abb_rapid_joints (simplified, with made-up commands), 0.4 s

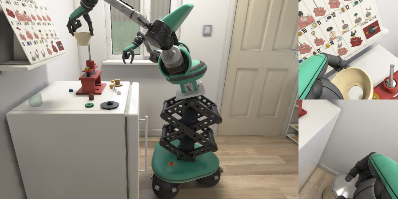R joints 85 49 -40 133 70 -100 60, 459 -104 960, -2 15 -99, 98 20 1, 17, tips 15 24 124, 15 70 125, 7 43 74, -10 41 66, -21 39 60. L joints 1 124 43 68 127 -82 13, 551 392 1182, 0 -30 -95, -100 -2 0, 77, tips 15 -3 125, 24 -96 126, 6 -95 125, -10 -42 56, -22 -42 50. Torso joints 120. Base. Camera 56 1368 1219, 15 -93 -35, -99 -16 2
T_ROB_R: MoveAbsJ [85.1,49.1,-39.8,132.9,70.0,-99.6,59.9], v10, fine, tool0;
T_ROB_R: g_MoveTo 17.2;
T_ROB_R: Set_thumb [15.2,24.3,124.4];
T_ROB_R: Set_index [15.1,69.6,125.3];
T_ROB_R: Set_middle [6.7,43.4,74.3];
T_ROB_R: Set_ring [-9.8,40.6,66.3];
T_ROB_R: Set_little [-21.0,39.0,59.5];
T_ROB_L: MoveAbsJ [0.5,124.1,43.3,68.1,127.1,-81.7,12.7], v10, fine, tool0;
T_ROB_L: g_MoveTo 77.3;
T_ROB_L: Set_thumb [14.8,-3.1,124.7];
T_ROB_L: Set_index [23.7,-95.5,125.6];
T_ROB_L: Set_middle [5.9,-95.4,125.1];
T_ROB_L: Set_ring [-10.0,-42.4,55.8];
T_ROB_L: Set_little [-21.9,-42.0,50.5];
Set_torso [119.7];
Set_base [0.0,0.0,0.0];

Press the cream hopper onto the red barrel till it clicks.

T_ROB_R: g_MoveTo 16.9;
T_ROB_R: Set_thumb [15.4,24.5,124.4];
T_ROB_R: Set_index [14.6,69.8,125.4];
T_ROB_R: Set_middle [6.6,43.5,74.5];
T_ROB_R: Set_ring [-9.8,40.7,66.3];
T_ROB_R: Set_little [-20.8,38.9,59.5];
T_ROB_L: MoveAbsJ [-2.7,135.1,46.4,66.5,130.7,-79.3,21.7], v300, fine, tool0;
T_ROB_L: g_MoveTo 62.4;
T_ROB_L: Set_thumb [18.1,-50.0,115.3];
T_ROB_L: Set_index [22.6,-72.1,126.6];
T_ROB_L: Set_middle [5.9,-69.4,121.2];
T_ROB_L: Set_ring [-10.3,-41.8,56.1];
T_ROB_L: Set_little [-21.4,-41.6,50.6];
Set_base [-0.1,0.1,0.0];
